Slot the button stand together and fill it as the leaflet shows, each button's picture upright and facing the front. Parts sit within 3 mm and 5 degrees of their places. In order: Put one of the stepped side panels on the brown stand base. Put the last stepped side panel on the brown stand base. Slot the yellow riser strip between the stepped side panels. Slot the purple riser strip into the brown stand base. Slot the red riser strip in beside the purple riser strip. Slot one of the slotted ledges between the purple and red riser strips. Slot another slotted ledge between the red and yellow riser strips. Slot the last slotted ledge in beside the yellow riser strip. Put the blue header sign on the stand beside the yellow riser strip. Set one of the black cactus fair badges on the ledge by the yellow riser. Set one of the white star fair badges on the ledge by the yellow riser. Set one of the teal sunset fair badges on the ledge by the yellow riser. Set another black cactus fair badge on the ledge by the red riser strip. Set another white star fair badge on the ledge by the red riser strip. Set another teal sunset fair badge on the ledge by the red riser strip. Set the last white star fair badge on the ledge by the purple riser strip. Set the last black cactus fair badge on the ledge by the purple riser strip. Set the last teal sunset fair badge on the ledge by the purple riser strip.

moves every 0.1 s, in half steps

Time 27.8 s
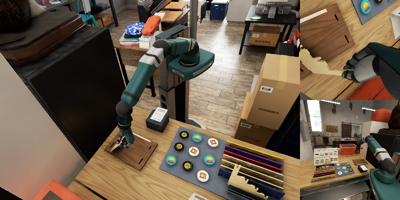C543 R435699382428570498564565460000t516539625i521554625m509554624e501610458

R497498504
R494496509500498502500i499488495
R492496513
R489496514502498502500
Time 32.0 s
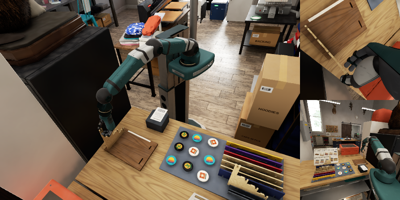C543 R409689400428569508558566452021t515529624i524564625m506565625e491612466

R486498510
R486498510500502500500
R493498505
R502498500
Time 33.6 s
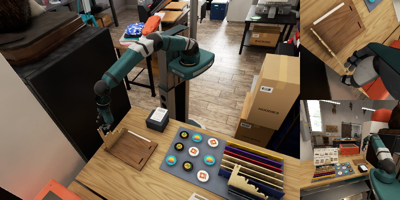C543 R409681404428569509557566451021t515529624i524564625m506565625e492606469

R540498483492512499500
R577498467487524496500i500496500
R595496459485528493500t500506499m500497499
R597496457483528493500t499500500i500501500m501500500
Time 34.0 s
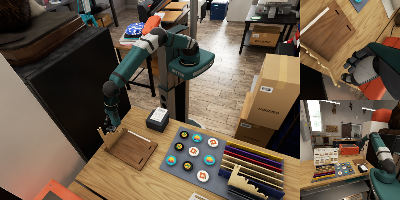C543 R423681398432572514551560438011t516534624i524560625m506560625e499598469

R595496459483526493500i500499500
R595496459483526491500t500498500m500501500
R597496457484526489500i500499500
R597496457482526489500
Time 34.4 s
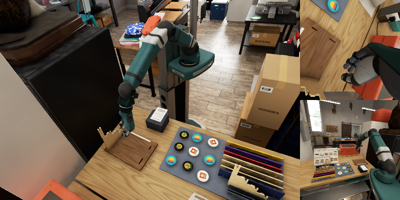C543 R444680389440578517540548422011t515534624i524559625m506560625e509591468

R595498457482526489500
R595496459482524487500
R597496459483524485500
R597496459483524485500
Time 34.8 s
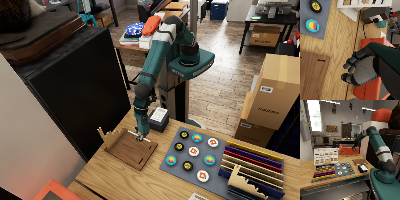C543 R465680380451586516527533409011t515534624i524559625m506560625e518587467

R595496459483524483500
R597498459483524483500
R595496459483522481500
R597496459483522481500
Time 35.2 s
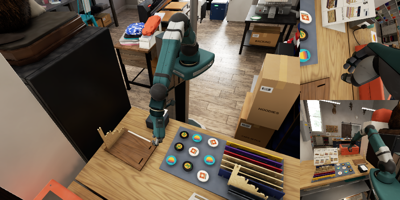C543 R486679371466593512513518402011t515534624i524559625m506560625e525584466

R595498460484522479500
R595498460486522477500
R595498460486522477500
R593498460486522477500
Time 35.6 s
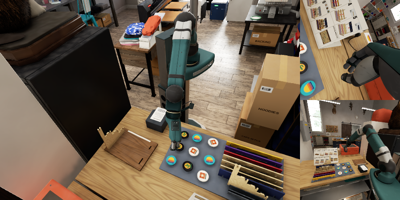C543 R507679362483598506498505400011t515534624i524559625m506560625e532584464

R592498462486522475500
R592498464486520475500
R590498464486520475500
R590498464489520474500
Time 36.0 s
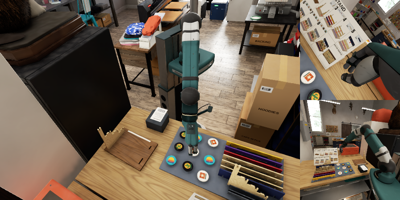C543 R527679354502600497482497402011t515534624i524559625m506560625e538585462

R588498463489520474500
R588500463489518474500
R588500465491518472500
R588498465491518472500
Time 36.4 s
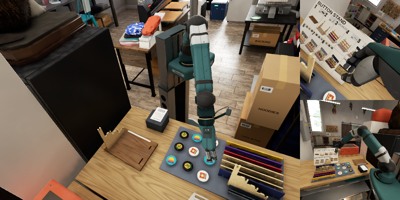C543 R547678345522597488467495406011t515534624i524559625m506560625e544588458

R586500465491518472500
R581500468493518472500
R566500473494514477500
R548498480495510483500
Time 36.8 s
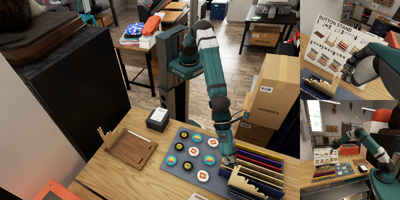C543 R564678338539590479455499411011t515534624i524559625m506560625e550592455

R526500491
hold
hold
hold
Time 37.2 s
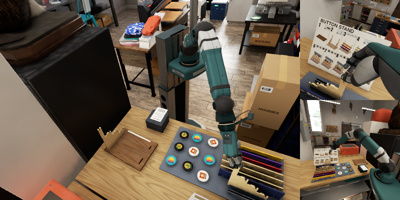C543 R567678337542588477453499412011t515534624i524559625m506560625e551593454

R501514504500500500500
R501526506
R501526504
R500524502
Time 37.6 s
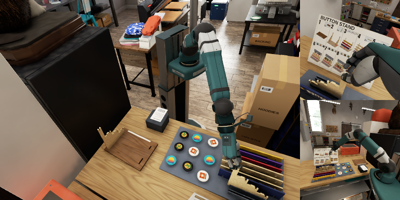C543 R568682337542588477453500412011t515534624i524559625m506560625e551594453

R500524502
R500522502
R500520500
R500522500
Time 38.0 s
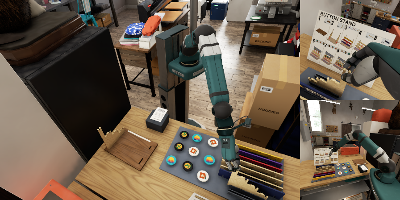C543 R568687338542588477453500412011t515534624i524559625m506560625e551596452

R500522500
R500520500
R500512500
hold
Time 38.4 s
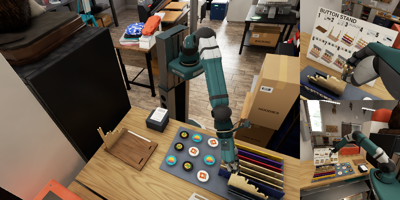C543 R568691338542588477453500412011t515534624i524559625m506560625e552598450

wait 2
Rt500504500i500496500m500496500
hold
Rt500504500i500496500m500496500
Rt500504500i500495500m500496500
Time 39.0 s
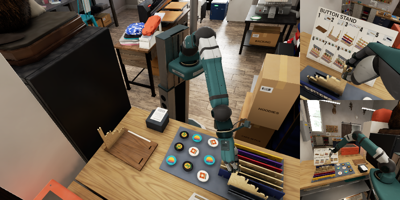C543 R568691338542588477453500412005t515537624i524556625m506556625e552598450

Rt500499500i500495500m500496500
Rt500502499i500499499m500499499
Rt501509497i499498498m500498498
Rt501516495i499496498m500497498
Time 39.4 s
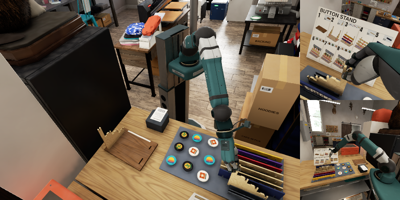C543 R568691338542588477453500412003t515537624i524555625m506555625e552598450

Rt501516494i498494497m499495497
Rt501514495i498493497m499494497
Ri498492497m499493497
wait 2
R500492500
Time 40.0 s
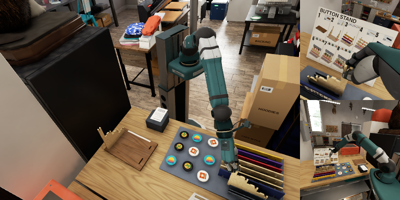C543 R568691338542588477453500412001t515539624i523555625m506555625e552598450

R500482500
R500478500
R500476500
R500470500
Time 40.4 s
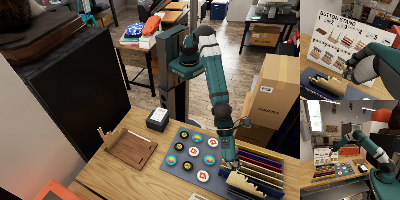C543 R568687338542588477453499412001t515539624i523555625m506555625e551596452

R495462505
R467460524502502502500
R437462545503504505500
R423462555503506507500
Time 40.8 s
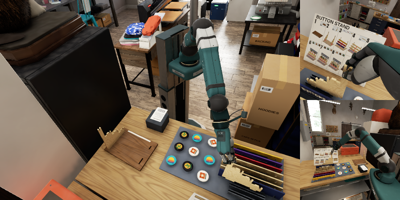C543 R560679343539589477451499413001t515539624i523555625m506555625e549589458

R421464555503506507500
R423466555503506507500
R420468557505506507500
R418474558505508507500
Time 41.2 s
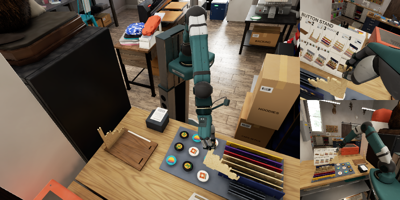C543 R543671355534591477447498415001t515539624i523555625m506555625e543579468

R416482558505508507500
R414494557505508507500
R414504557505510507500
R414508557505510507500
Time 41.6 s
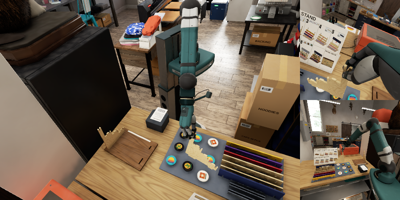C543 R525670368528593478441498419001t515539624i523555625m506555625e538573477

R414510557505510505500
R412512559507510505500
R412510559507510505500
R412512559505512505500
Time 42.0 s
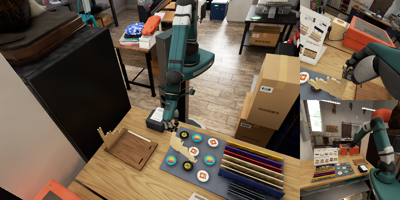C543 R506672381522595480435499424001t515539624i523555625m506555625e534571483

R412512559505512505500
R412512559505512505500
R412510559507512505500
R413512561507512505500
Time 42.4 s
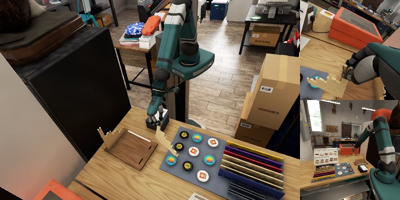C543 R487675394517597482428499430001t515539624i523555625m506555625e529570487

R413512561505512505500
R412510561505514505500
R414510559508512503500
R430510548506510503500
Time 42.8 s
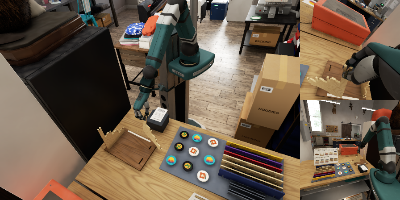C543 R469677406512598485422500438001t515539624i523555625m506555625e524570490

R449508535504508503500
R472514519
R488522508502500500500
R487518504507492505500
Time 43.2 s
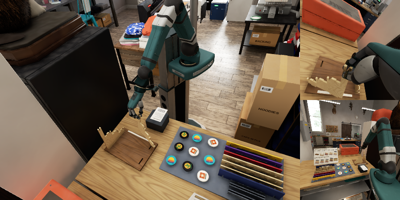C543 R462681411511598486420500440001t515539624i523555625m506555625e520571489

R479510504512482510500
R475512504514478513500
R475512502514478513500
R473510501514478513500
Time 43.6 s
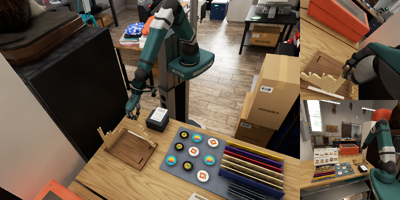C543 R457683412503600497430500429001t515539624i523555625m506555625e517573487

R474510499514478515500
R472512495511478516500
R472512495511478516500
R473512493511478516500
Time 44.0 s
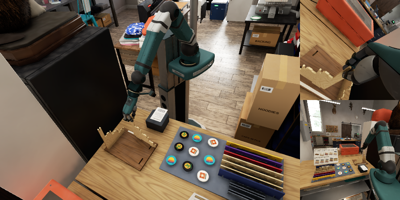C543 R451685412492600506443500418001t515539624i523555625m506555625e514576485

R473512491509478516500
R474512489509478518500
R474512489507478518500
R479512490506484513500
